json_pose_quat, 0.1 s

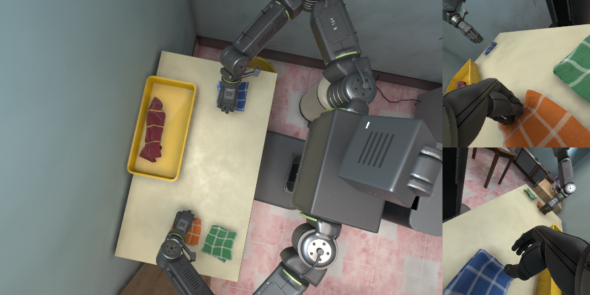R 385 -162 92, 1 -10 -99, -9 99 -10, 27, tips 13 19 105, 17 59 105, 3 59 105, -10 59 102, -23 62 92. L 424 310 14, 1 7 -100, 9 99 7, 0, tips 12 -37 105, 17 -45 106, 4 -43 106, -10 -38 102, -23 -40 92. Base. Camera 356 79 995, 2 -7 -100, -96 -27 0
{"right": {"position": [0.385, -0.162, 0.092], "rotation": [0.002, -0.046, 0.998, -0.052], "gripper": 0.027, "thumb": [0.013, 0.019, 0.105], "index": [0.017, 0.059, 0.105], "middle": [0.003, 0.059, 0.105], "ring": [-0.010, 0.059, 0.102], "little": [-0.023, 0.062, 0.092]}, "left": {"position": [0.424, 0.310, 0.014], "rotation": [0.004, 0.048, 0.998, 0.035], "gripper": 0.000, "thumb": [0.012, -0.037, 0.105], "index": [0.017, -0.045, 0.106], "middle": [0.004, -0.043, 0.106], "ring": [-0.010, -0.038, 0.102], "little": [-0.023, -0.040, 0.092]}, "base": [0.000, 0.000, 0.000]}

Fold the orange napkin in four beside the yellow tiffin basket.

{"right": {"position": [0.386, -0.162, 0.092], "rotation": [0.001, -0.046, 0.998, -0.052]}, "left": {"position": [0.423, 0.312, 0.018], "rotation": [0.002, 0.048, 0.998, 0.036], "thumb": [0.017, -0.071, 0.088], "index": [0.016, -0.027, 0.098], "middle": [0.004, -0.032, 0.100]}}
